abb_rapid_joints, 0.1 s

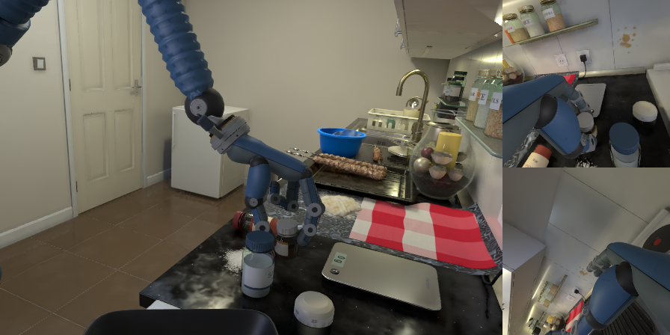R joints 93 48 54 93 85 -38 -84, 791 -131 215, 10 99 7, 99 -10 2, 154, tips 26 -17 196, 37 167 199, 7 168 200, -22 168 194. L joints 130 6 -6 102 6 20 22, 820 372 71, 26 -21 -94, -85 -52 -12, 39, tips 27 -43 198, 42 -106 199, 11 -108 200, -19 -69 90. Torso joints 320. Camera 994 -264 401, -37 89 -28, 91 40 8
T_ROB_R: MoveAbsJ [93.5,48.0,54.0,92.8,85.3,-37.8,-83.8], vmax, fine, tool0;
T_ROB_R: g_MoveTo 153.6;
T_ROB_R: Set_thumb [26.4,-17.3,196.4];
T_ROB_R: Set_index [37.1,167.0,198.5];
T_ROB_R: Set_middle [7.0,167.8,199.6];
T_ROB_R: Set_ring [-22.0,168.4,193.7];
T_ROB_L: MoveAbsJ [130.0,6.4,-5.7,101.7,5.7,19.8,21.9], vmax, fine, tool0;
T_ROB_L: g_MoveTo 38.5;
T_ROB_L: Set_thumb [26.8,-42.6,197.6];
T_ROB_L: Set_index [42.0,-106.2,199.3];
T_ROB_L: Set_middle [10.6,-108.0,199.6];
T_ROB_L: Set_ring [-18.5,-68.8,90.1];
Set_torso [319.9];

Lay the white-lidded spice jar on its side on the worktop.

T_ROB_R: Set_thumb [26.3,-17.3,196.4];
T_ROB_L: MoveAbsJ [130.1,6.8,-5.6,102.0,4.6,20.7,21.2], vmax, fine, tool0;
T_ROB_L: g_MoveTo 24.0;
T_ROB_L: Set_thumb [28.2,-64.4,192.4];
T_ROB_L: Set_index [40.7,-96.6,197.1];
T_ROB_L: Set_middle [10.2,-95.1,195.4];
T_ROB_L: Set_ring [-18.5,-68.9,90.0];
